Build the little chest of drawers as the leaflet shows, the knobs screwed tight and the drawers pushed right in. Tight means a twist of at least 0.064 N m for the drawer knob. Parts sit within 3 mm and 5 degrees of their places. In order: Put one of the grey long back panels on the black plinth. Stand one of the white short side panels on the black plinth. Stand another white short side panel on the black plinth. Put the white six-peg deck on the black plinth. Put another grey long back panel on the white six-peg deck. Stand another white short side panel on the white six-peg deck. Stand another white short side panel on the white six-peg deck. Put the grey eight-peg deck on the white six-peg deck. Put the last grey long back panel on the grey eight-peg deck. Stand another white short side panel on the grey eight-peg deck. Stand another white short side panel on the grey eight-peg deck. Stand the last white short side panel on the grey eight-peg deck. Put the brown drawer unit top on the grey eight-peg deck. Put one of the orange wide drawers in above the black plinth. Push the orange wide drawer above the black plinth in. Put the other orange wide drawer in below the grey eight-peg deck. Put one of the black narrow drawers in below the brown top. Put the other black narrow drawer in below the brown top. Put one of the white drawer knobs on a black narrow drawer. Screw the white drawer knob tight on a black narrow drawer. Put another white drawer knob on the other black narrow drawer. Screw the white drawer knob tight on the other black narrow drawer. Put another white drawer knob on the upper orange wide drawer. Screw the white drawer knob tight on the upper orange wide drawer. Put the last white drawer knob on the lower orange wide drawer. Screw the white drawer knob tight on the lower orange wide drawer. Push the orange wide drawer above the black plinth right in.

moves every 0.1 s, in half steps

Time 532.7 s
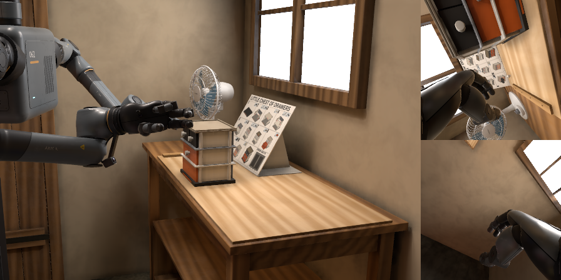C512 R481534477552488416583485554050t517514624i527580625m506580625r487540567e374529442 L457576710506537593401491510032t517477624i526428624m506429625r487459566e360505694

L523476546474474498500e515480499
L523476546472474498500e512482501
L523478544470474497500
L525476544470476496500
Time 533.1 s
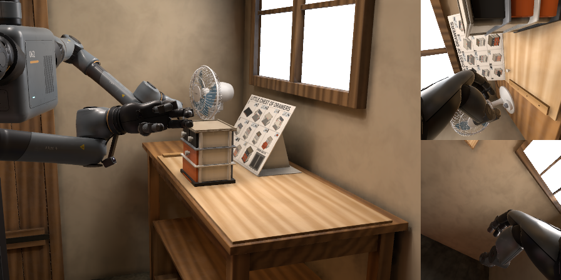C512 R481534477552488416583485554050t517514624i527580625m506580625r487540567e374529442 L461571719489556582401493492032t517477624i526428624m506429625r487459566e363501694

L527476543470480496500
L529478543468482495500
L532478542466482495500
L534478540467484493500
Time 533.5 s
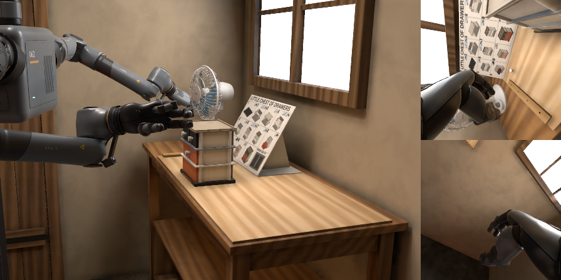C512 R481534477552488416583485554050t517514624i527580625m506580625r487540567e374529442 L467567728481575564402493479032t517477624i526428624m506429625r487459566e367500694

L539478539467486491500
L543478538467488491500
L550480533465490490500
L559480529466490488500
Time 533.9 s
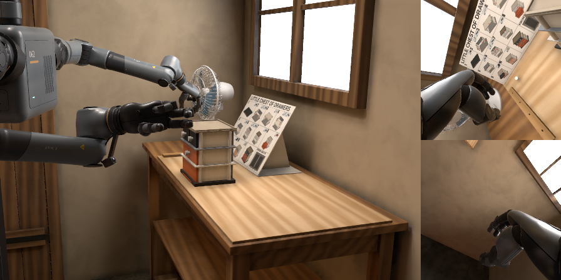C512 R481534477552488416583485554050t517514624i527580625m506580625r487540567e374529442 L477564735482590540404493472032t517477624i526428624m506429625r487459566e374504694

L567480523467492484500
L576480519467496483500
L580482518467496483500
L582482516467496483500
